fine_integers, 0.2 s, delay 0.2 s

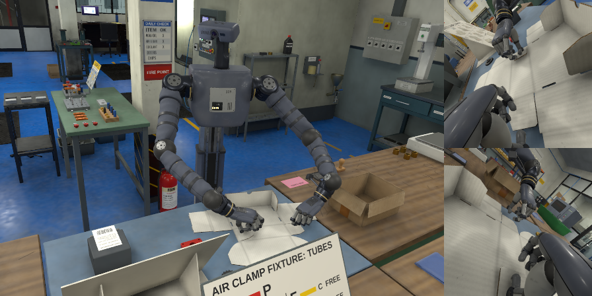R 591 48 13, 8 35 -93, 19 91 36, 12, tips 17 28 106, 17 66 107, 6 44 74, -10 40 66, -21 39 60. L 580 256 14, 3 -8 -100, -34 94 -9, 22, tips 16 -21 107, 17 -73 107, 6 -43 74, -10 -40 66, -21 -39 60. Base. Camera 1613 -344 851, -89 21 -41, 20 98 6
59082,4786,1318,3178,30293,5556,1240,1738,2752,10629,1735,6628,10744,607,4357,7406,-956,3994,6560,-2141,3940,5991,58021,25617,1425,-5457,30770,-1367,2170,1639,-2139,10656,1655,-7271,10740,625,-4347,7444,-1008,-4021,6629,-2127,-3886,5975,0,0,0

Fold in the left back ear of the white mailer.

58796,4630,-491,3157,30317,5897,1822,1858,2215,10883,1693,6581,10752,604,4381,7423,-957,3993,6566,-2123,3942,6003,58440,25658,428,-5467,30798,-1358,2179,1627,-2122,10655,1622,-7273,10730,617,-4362,7456,-1012,-4021,6636,-2059,-3898,5995,-1,0,-3
